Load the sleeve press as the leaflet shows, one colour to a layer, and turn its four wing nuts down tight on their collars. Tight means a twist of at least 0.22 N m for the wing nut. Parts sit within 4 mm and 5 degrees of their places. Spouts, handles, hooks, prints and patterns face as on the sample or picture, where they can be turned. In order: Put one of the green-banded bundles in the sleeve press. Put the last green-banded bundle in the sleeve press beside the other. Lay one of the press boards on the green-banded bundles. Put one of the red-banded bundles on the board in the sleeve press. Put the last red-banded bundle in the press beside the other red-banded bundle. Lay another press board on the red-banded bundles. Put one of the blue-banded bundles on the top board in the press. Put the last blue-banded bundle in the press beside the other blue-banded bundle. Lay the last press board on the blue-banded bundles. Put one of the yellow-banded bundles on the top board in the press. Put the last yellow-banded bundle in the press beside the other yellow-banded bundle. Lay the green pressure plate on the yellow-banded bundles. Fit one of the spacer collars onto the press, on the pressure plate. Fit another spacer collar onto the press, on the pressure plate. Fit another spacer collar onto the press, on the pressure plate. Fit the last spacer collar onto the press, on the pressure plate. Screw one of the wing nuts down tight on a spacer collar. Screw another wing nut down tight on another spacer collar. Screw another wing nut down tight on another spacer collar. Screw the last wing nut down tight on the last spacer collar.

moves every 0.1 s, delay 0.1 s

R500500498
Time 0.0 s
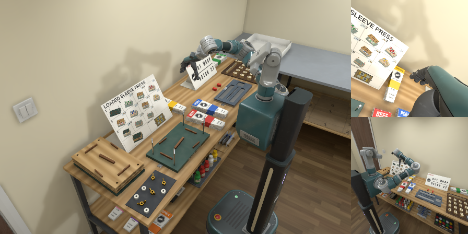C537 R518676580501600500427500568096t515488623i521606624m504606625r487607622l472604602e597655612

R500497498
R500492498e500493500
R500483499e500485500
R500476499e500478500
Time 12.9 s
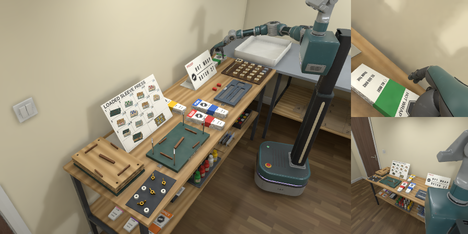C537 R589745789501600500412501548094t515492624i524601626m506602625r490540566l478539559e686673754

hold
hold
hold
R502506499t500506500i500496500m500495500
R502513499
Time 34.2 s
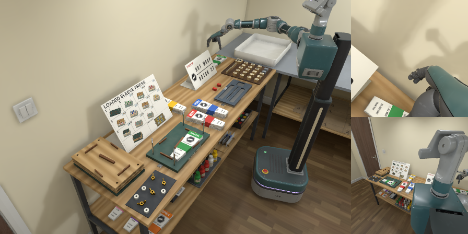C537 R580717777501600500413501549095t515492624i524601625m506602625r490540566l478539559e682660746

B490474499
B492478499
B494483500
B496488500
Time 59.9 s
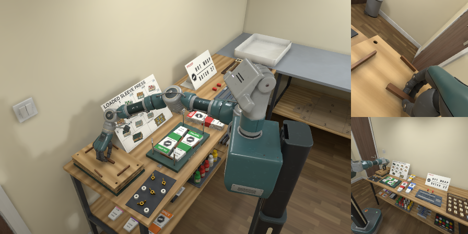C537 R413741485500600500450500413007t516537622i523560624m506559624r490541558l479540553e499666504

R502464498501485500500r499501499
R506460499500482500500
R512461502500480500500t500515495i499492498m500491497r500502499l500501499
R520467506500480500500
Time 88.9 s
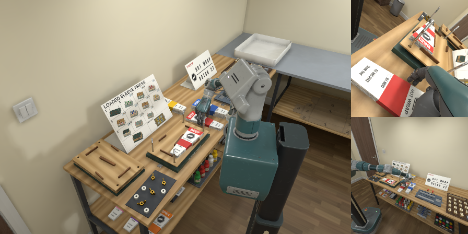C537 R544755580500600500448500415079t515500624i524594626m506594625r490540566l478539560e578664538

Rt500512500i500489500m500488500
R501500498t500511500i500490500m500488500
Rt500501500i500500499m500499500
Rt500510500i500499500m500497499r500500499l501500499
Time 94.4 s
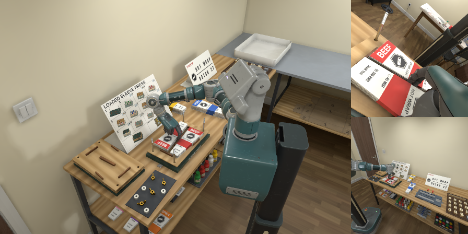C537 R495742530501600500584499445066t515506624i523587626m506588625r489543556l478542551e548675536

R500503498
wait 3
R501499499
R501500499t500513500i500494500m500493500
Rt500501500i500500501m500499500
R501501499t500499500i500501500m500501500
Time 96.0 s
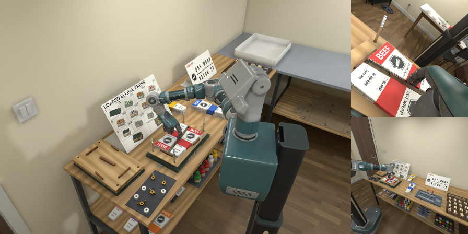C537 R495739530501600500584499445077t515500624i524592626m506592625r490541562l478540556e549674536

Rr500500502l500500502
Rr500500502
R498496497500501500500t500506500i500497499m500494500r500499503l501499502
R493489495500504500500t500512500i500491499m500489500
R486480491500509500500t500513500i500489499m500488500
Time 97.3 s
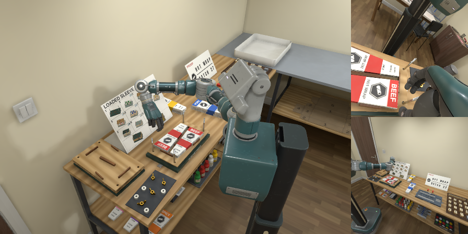C537 R471716517501600500549499413037t515521624i524573625m506572625r490540566l478539560e533671532

R461485480500519501500t500506500i500497500m500497500r500500499l500500499
R459490479500519500500t499498501i500501501m500501501r500500501l500500501
R457494478500519500500i500501500
R457500478501519501500t500497500
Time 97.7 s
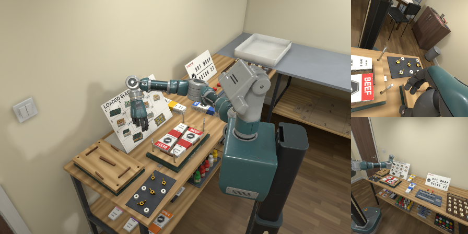C537 R455711509501600499523499403031t515524624i524571626m506570625r490540566l479539560e522670527

R458505478501519501500m500501500
R460512478500520501500l500500499
R462517478500520501500
R464522478501519501500
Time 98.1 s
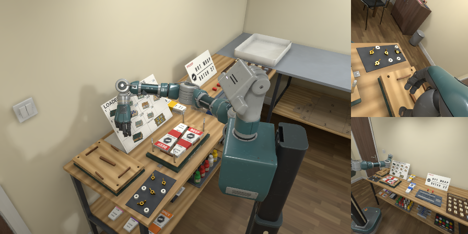C537 R437714500501600499495499400034t515522624i524572625m506571626r490540566l478539560e513672520

R466526478501519501500
R468530478501519501500
R470533479501519501500
R472533479501518501500
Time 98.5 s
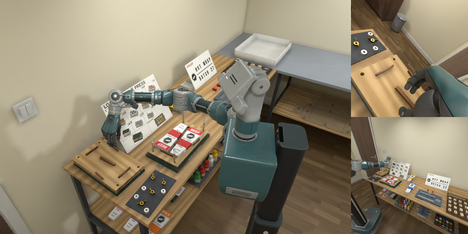C537 R423725492501600500469500405034t515522624i524572625m506572626r490540566l478539559e507677514

R474531481500517501500
R480527485500513501500
R490522491501508501500
R497514496
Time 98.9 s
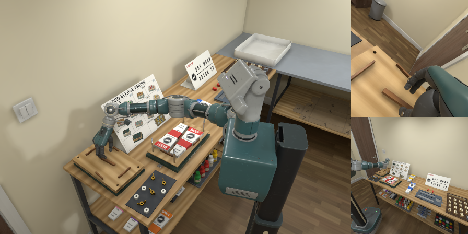C537 R413737485501600500449500414034t515522624i524572625m506572626r490540566l478539559e503681508

hold
R501501499
hold
hold
R502507500t500504500i500496500m500494499
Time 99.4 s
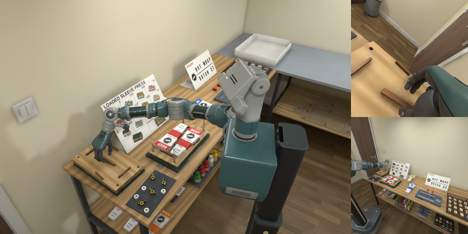C537 R412739485500600501448501414034t515522624i524572625m506572626r490540566l478539559e503682507

R502514500
R502518500t500504500i500496500m500495500
R501514499t500504500i500496500
R502508499t500504499i500498499m500498499r500500499
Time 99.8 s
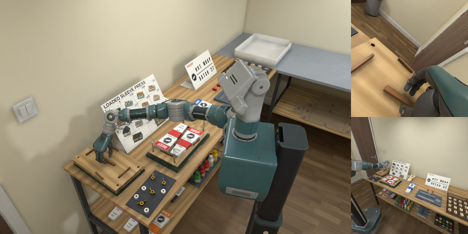C537 R413745485500600501448501414025t515527624i524567625m506566625r490540566l478539559e503685506

Rt499500500i500499500m500499500r500500499
R501501498500500500500t500504499i500499500m500498499
Rt501511497i499495499m500495498r500500498l501501498
Rt502519495i499491498m500491497r500500497
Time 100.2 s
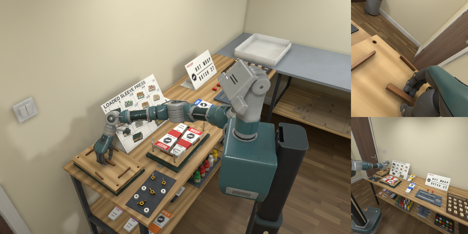C537 R413746485500600501448500415020t515530623i524565625m506563624r490540565l478539559e502685505

Rr500500497l501501497
Ri500495499m500494499r500500497
Rt501511496i499494499m499493498r500500497l500500498
Rt501512496m499492497r500500497l500500498
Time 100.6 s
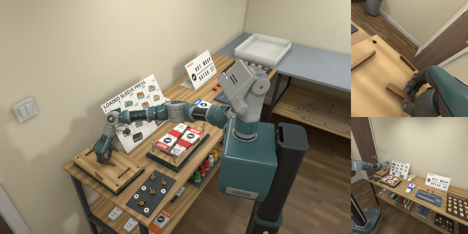C537 R413746485500600500448500414008t516537622i523560624m507560624r490540562l479540556e502685505

R501499499i499493498m499492497l500500498
R501495499500497500500t501514495m500492497r500501497l500501498
R501488499500494500500
R501478499500489500500m500492497r500501498l500501498
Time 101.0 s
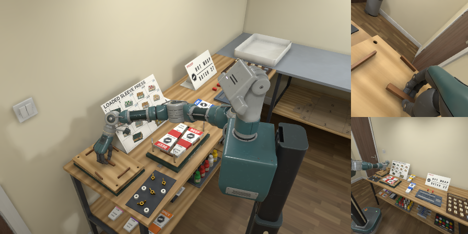C537 R413746485500600500450500413007t516537623i523559624m506559624r490541558l478541553e502684505

R502470499500485500500
R502464498500482500500
R504463498500481500500t501515495i499493498m499491496r500501499
R507465500500481500500
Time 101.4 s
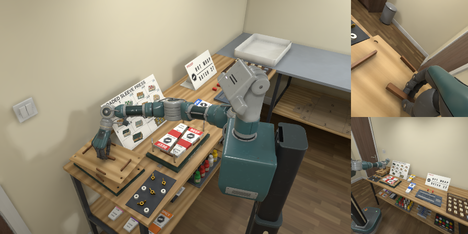C537 R413734485500600500470500405007t516537623i523559624m507559624r490541557l478541552e496677501

R512469502500481500500
R519473504500480500500
R526476505500480500500
R534482508500480500500
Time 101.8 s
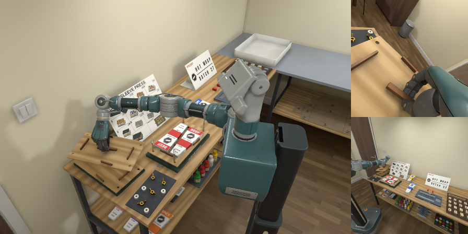C537 R418722487500600500498500400007t516537623i523560625m506559624r490542556l478541551e496671502

R540486510500480500500
R547491512500480499500
R551493514500481499500
R554496516500481499500
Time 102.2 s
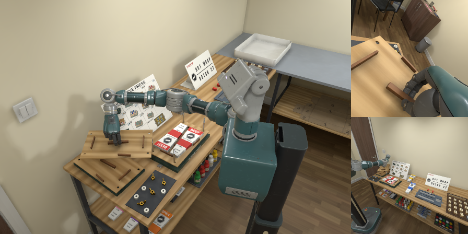C537 R434717491500600500526500403007t516537623i523560625m506559624r490542556l478541551e506672515

R555497518500481499500
R555499519500481499500e536499526
R555500521500481499500e538490526
R554500522499482499500e538487524
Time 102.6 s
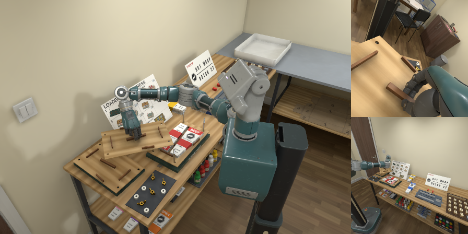C537 R456716500500600500551500414007t516537623i523560625m506559624r490542556l478541551e522671526

R553500523499483499500e537487521
R553500524500483499500e538489518
R553500525500483499500
R552499526500484499500
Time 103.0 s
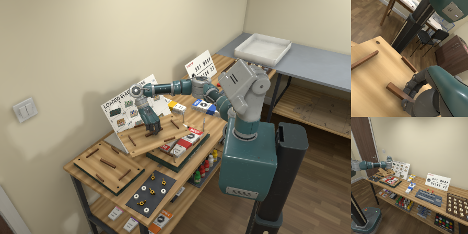C537 R477716510500600499571499429007t516537623i523560625m506558624r490542556l478541551e538666535

R551499526500485499500
R547499526500486499500
R543500523500488499500e536487507
R531502517500491499500
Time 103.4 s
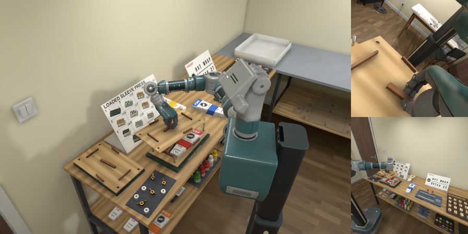C537 R497716521501600499584498446007t516537623i523560625m506559624r490542556l478541551e554663539

R520503509500494500500
R509503503t499515494r499501499
hold
hold
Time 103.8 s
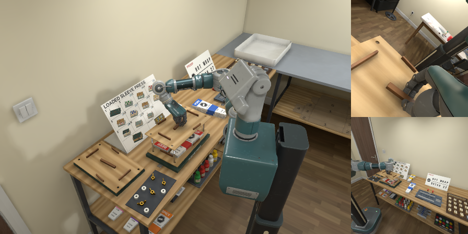C537 R504718525501600498588498452007t516537623i523560625m506559624r490543556l478541551e558662539

R501499499
hold
hold
hold
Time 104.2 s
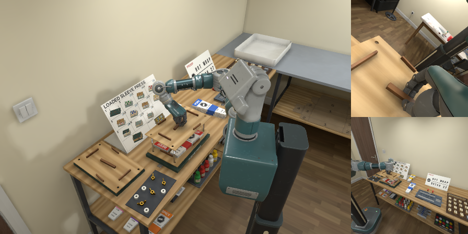C537 R504718525502600499588498452007t516537623i523560625m506559624r490543556l478541551e558662539

R501499499
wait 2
R501502499500498500500
R501505499499496500500
R501505498
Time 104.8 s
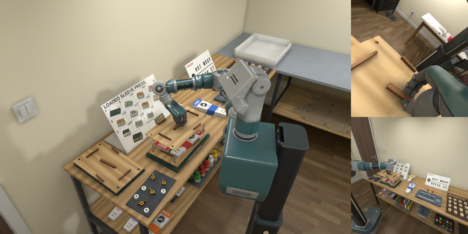C537 R505719525502600498588498453007t516537623i523560625m506559624r490543556l478541551e558662539

R501503498500498500500
hold
R500499499500499500500
hold
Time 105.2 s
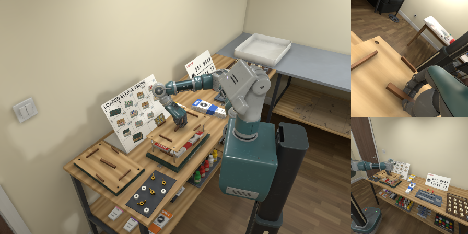C537 R505720525502600498590497456007t516537623i523559625m506559624r490543556l478541551e558663539

hold
hold
hold
R501499498
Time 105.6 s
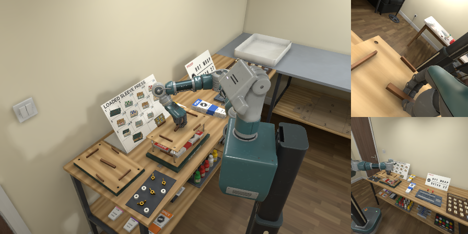C537 R504720525502600498590497456007t516537623i523559625m506559624r490543556l478541551e557663539

R501501498
R501503498501501499500
R501505499
R501506499500500500500
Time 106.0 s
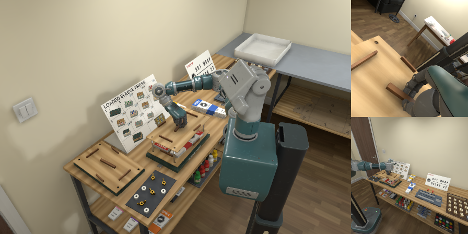C537 R505721525503600498589497455007t516537623i523559625m506559624r490543556l478541551e557663539

R501506499
R501503498
hold
R501499498t500515494m499490495
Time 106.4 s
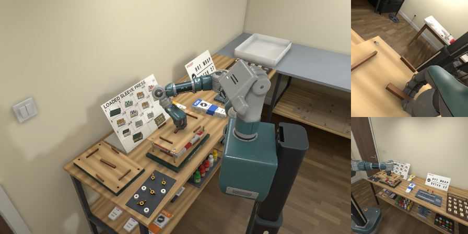C537 R505724525502600498590497456007t516537623i523559625m506559624r490543556l478541551e557663539

hold
R501500499
R501507499
R500515499
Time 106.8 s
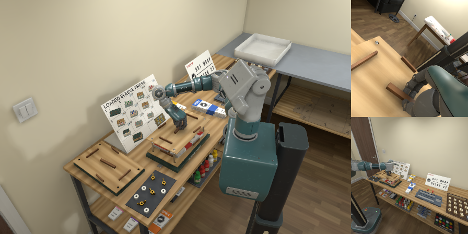C537 R505724525502600498590497456007t516537623i523559625m506558624r490543556l478541551e557664539

R500522499
R501525499
R501526499500501501500
R501523499
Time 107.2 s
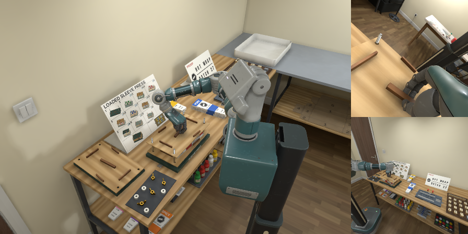C537 R505734525503600498590497456007t516537623i523559625m506558624r490543556l478541551e555666539

R500517499
R500510499
R501504499
hold
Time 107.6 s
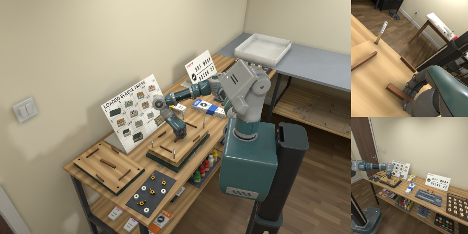C537 R504741525502600498589497455007t515537623i523559625m506558624r490543556l478541551e554668538

hold
R501500498t500508498i500497499m500495498
Rt500501500i500499500m500499500
R502493499499499500500t500499500i500501500m500501500
R505486502499498500500t500499500i500502500m500502500
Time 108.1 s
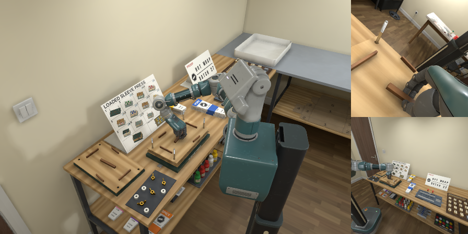C537 R505740525502600498589497455009t515535624i523560625m506559625r490543556l478541551e555668538

R516485509500493500500t500499500i500503500m500502500
R528490516501487500500t500495500i500505500m500505500r500499502l500500502
R536495522501483500500t500488500i500510500m500511500r500499504
R540497525500482500500t500483501i500515501m500515501l501498505
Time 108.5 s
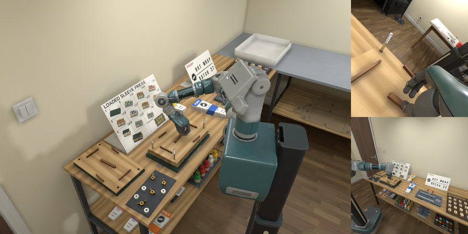C537 R512736530502600498594497467017t515532624i523564625m506563625r490542557l478541552e564665539

R540498526500481500500t500481501i500518501m500518501r500499506l501499503
R540498527500481500500t500481500i500518500m501518500
R538498528501481500500t500481500i500517500m501518500r500499505l500500502
R536497530501481500500t500482500i500517500m500517500r500500502
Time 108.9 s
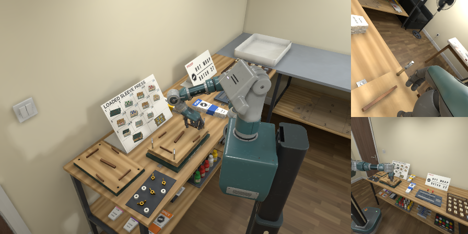C537 R528735541502600497600498493062t515509624i522585626m506586625r490541563l478540556e577660539

R539497539502481500500t500487500i503520499m500513500r500500502l500500502
R544498552500480500500t500493500i508524497
R503503505497499501500t500499500i511521495m501500500 B500500500
Ri507510497m500496500
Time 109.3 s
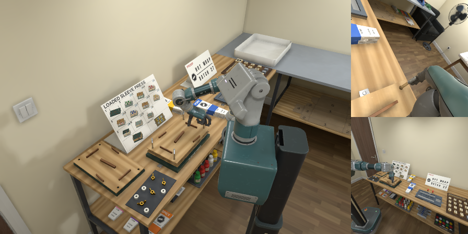C537 R535734546503600501600497504095t515492624i520602625m506603625r490541566l478540558e582659538

Ri503497501m500498500l501499501
R496497492i501493502
Ri500493502
R502499499
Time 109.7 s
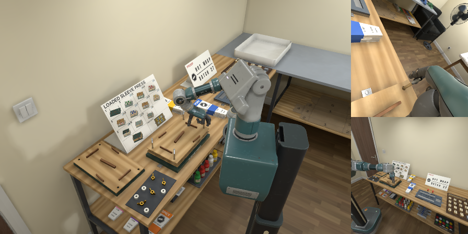C537 R531735543502600499600498506092t515494625i525602625m506600625r490540566l479539559e579659538

R501494499
R500487498i499498500
R500479498
R501474499
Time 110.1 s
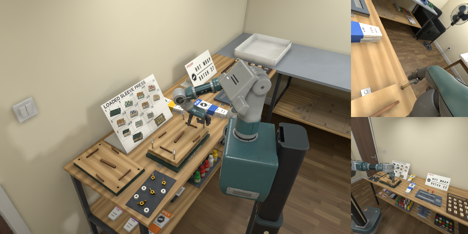C537 R531732543502600498600498506090t515494625i524599626m506600625r490540566l479539559e581659538

R501479499i500501500
R501487499
R500492499
R500492499
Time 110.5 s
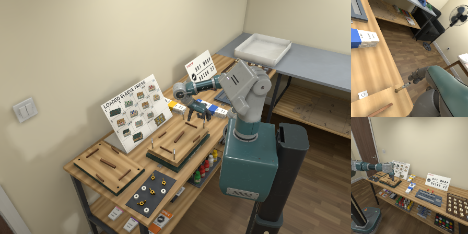C537 R532725543502600498600498506091t515494625i524600626m506600625r490540566l479539559e582658537

R501493499
R502493499
R501492498
R500491498
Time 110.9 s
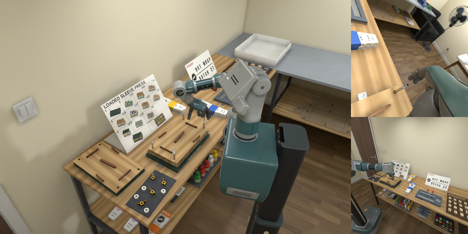C537 R532722543502600498600498506091t515494625i524600626m506600625r490540566l479539559e583657537

R500490499
R500492499
hold
hold
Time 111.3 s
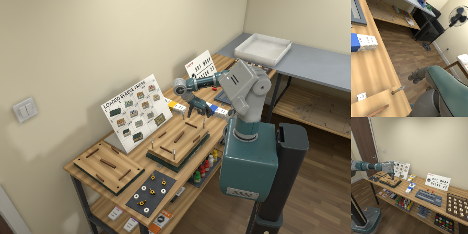C537 R531719543502600499600498506091t515494625i524600626m506600625r490540566l479539559e583655537

hold
hold
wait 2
R500499498
hold
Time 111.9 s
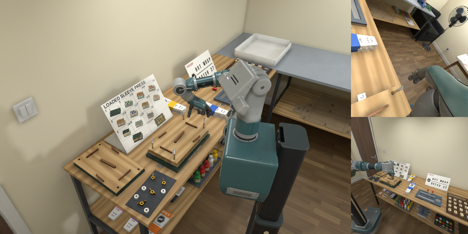C537 R531719543502600499600498506091t515494625i524600626m506600625r490540566l479539559e583655537

hold
R500499499
Re500493499
hold
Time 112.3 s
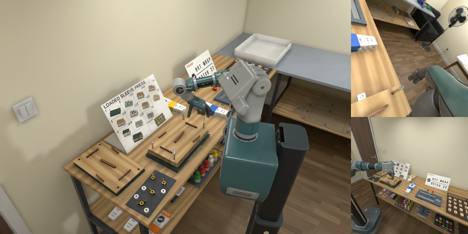C537 R531718543502600499600498506091t515494625i524600626m506600625r490540566l479539559e582654537

hold
R504502505500497500500t500499500i500502500m500501500
R507505514500494500500
R512508525500490500500t500499500m500501500
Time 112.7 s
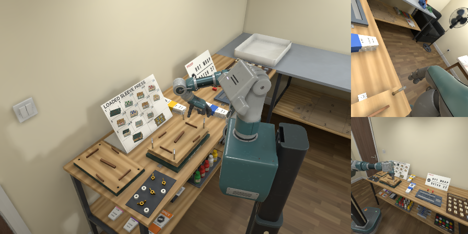C537 R532720546502600499599498510093t515493624i524602625m506601625r490540566l479539559e583653537

R515511532500487500500
R517513538500484500500
R518514541501482501500
R518514543501481501500
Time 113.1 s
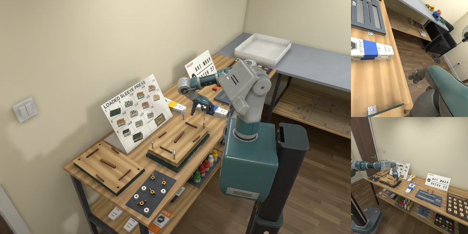C537 R538725561502600498595498531094t515492624i524602626m506601625r490540566l479539559e586648536

R519514543501481501500
R519515544501481500500
R518515544501481500500
R518514543501481501500
